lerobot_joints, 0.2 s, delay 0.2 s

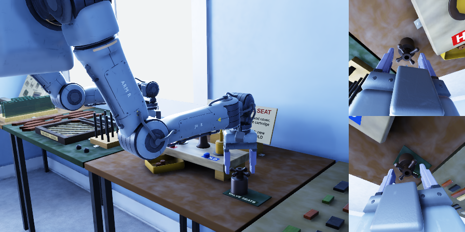R joints 18 0 6 80 -11 -98 -40, 535 -272 83, 0 0 -100, 71 -71 0, 68. L joints 31 0 0 61 -6 -91 -38, 603 238 80, 0 0 -100, -69 -72 0, 68. Torso joints 602. Base. Camera -298 -852 496, 67 70 -23, 72 -70 -4
{"right_j1.pos": 18.0, "right_j2.pos": 0.3, "right_j3.pos": 5.8, "right_j4.pos": 80.1, "right_j5.pos": -10.9, "right_j6.pos": -98.2, "right_j7.pos": -39.8, "right_grip.pos": 72, "left_j1.pos": 30.9, "left_j2.pos": -0.2, "left_j3.pos": 0.4, "left_j4.pos": 60.6, "left_j5.pos": -6.1, "left_j6.pos": -91.4, "left_j7.pos": -38.0, "left_grip.pos": 72, "t1.pos": 602.0, "forward.pos": 0.0, "left.pos": 0.0, "turn_left.pos": 0.0}

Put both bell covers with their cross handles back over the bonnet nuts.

{"right_j1.pos": 18.1, "right_j2.pos": 1.4, "right_j3.pos": 4.4, "right_j4.pos": 72.2, "right_j5.pos": -10.3, "right_j6.pos": -90.2, "right_j7.pos": -38.8, "right_grip.pos": 72, "left_j1.pos": 32.6, "left_j2.pos": 0.4, "left_j3.pos": -1.0, "left_j4.pos": 50.1, "left_j5.pos": -6.1, "left_j6.pos": -82.7, "left_j7.pos": -38.1, "left_grip.pos": 72, "t1.pos": 602.1, "forward.pos": -0.1, "left.pos": -0.2, "turn_left.pos": 0.0}
